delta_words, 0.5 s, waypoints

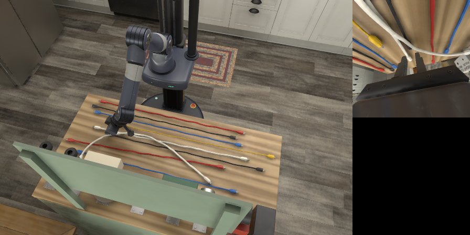R -355 1228 721, -53 84 15, -28 0 -96, 24. Base. Camera 1288, -1 84 54, 100 1 0

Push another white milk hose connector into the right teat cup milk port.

R down 37 near 2 ccw 1 B500500500
